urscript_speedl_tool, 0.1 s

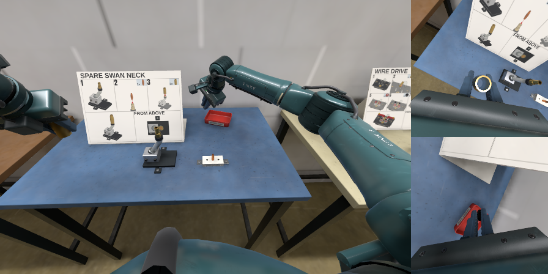R -1 317 586, -25 85 46, -58 -51 63, 9. L -358 224 297, -16 84 51, 95 0 30, 26. Base. Head -13 41. Camera 453, 0 65 76, 100 0 0

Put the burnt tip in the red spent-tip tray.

speedl(in_tool([-0.131, -0.011, 0.084, -0.19, -0.16, 0.62]), a=5) # right
rq_move(255) # right
speedl(in_tool([0.000, 0.000, 0.000, 0.00, 0.00, 0.00]), a=5) # left
rq_move(255) # left
set_base([0.000, 0.000, 0.00])
set_head([0.00, 0.00])
